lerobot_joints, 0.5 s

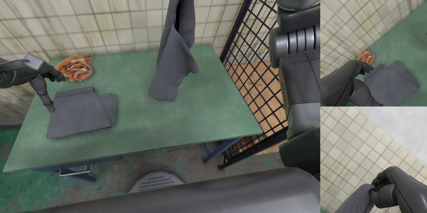R joints 89 27 -30 106 36 -98 34, 529 -160 1409, 63 8 -78, 77 9 63, 0, tips 20 45 121, 20 61 125, 4 50 127, -12 50 122, -27 88 110. L joints 59 67 -39 136 64 -95 57, 380 262 1093, 0 0 -100, -100 0 0, 96, tips 15 12 123, 21 -106 124, 4 -106 125, -13 -107 122, -28 -104 102. Torso joints 346. Base. Head -9 56. Camera 67 -9 1425, 54 -8 -84, -15 -99 0
{"right_j1.pos": 89.4, "right_j2.pos": 26.6, "right_j3.pos": -30.0, "right_j4.pos": 105.5, "right_j5.pos": 35.5, "right_j6.pos": -98.2, "right_j7.pos": 33.7, "right_grip.pos": 0, "right_thumb_x.pos": 20.0, "right_thumb_y.pos": 45.4, "right_thumb_z.pos": 121.4, "right_index_x.pos": 19.6, "right_index_y.pos": 60.9, "right_index_z.pos": 124.5, "right_middle_x.pos": 4.4, "right_middle_y.pos": 49.6, "right_middle_z.pos": 126.6, "right_ring_x.pos": -12.1, "right_ring_y.pos": 49.9, "right_ring_z.pos": 122.0, "right_little_x.pos": -27.4, "right_little_y.pos": 88.2, "right_little_z.pos": 109.5, "left_j1.pos": 59.2, "left_j2.pos": 66.7, "left_j3.pos": -39.2, "left_j4.pos": 136.0, "left_j5.pos": 63.9, "left_j6.pos": -95.1, "left_j7.pos": 56.9, "left_grip.pos": 100, "left_thumb_x.pos": 15.1, "left_thumb_y.pos": 12.0, "left_thumb_z.pos": 123.1, "left_index_x.pos": 21.1, "left_index_y.pos": -105.7, "left_index_z.pos": 124.2, "left_middle_x.pos": 4.0, "left_middle_y.pos": -106.2, "left_middle_z.pos": 125.3, "left_ring_x.pos": -12.5, "left_ring_y.pos": -106.9, "left_ring_z.pos": 121.5, "left_little_x.pos": -28.1, "left_little_y.pos": -104.4, "left_little_z.pos": 102.2, "t1.pos": 346.1, "forward.pos": 0.0, "left.pos": 0.0, "turn_left.pos": 0.0, "pan.pos": -8.5, "tilt.pos": 56.0}

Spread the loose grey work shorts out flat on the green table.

{"right_j1.pos": 90.7, "right_j2.pos": 26.1, "right_j3.pos": -30.1, "right_j4.pos": 104.7, "right_j5.pos": 35.3, "right_j6.pos": -98.2, "right_j7.pos": 33.4, "right_grip.pos": 0, "right_thumb_x.pos": 20.1, "right_thumb_y.pos": 73.0, "right_thumb_z.pos": 104.9, "right_index_x.pos": 19.7, "right_index_y.pos": 43.8, "right_index_z.pos": 117.5, "right_middle_x.pos": 4.9, "right_middle_y.pos": 36.0, "right_middle_z.pos": 118.7, "right_ring_x.pos": -12.2, "right_ring_y.pos": 50.0, "right_ring_z.pos": 122.0, "right_little_x.pos": -27.7, "right_little_y.pos": 87.7, "right_little_z.pos": 110.0, "left_j1.pos": 59.2, "left_j2.pos": 66.7, "left_j3.pos": -39.2, "left_j4.pos": 136.1, "left_j5.pos": 63.9, "left_j6.pos": -95.1, "left_j7.pos": 56.9, "left_grip.pos": 100, "left_thumb_x.pos": 15.1, "left_thumb_y.pos": 12.0, "left_thumb_z.pos": 123.1, "left_index_x.pos": 21.1, "left_index_y.pos": -105.7, "left_index_z.pos": 124.2, "left_middle_x.pos": 4.0, "left_middle_y.pos": -106.2, "left_middle_z.pos": 125.3, "left_ring_x.pos": -12.5, "left_ring_y.pos": -106.9, "left_ring_z.pos": 121.5, "left_little_x.pos": -28.1, "left_little_y.pos": -104.4, "left_little_z.pos": 102.2, "t1.pos": 346.0, "forward.pos": 0.0, "left.pos": 0.2, "turn_left.pos": 0.0, "pan.pos": -8.6, "tilt.pos": 56.0}
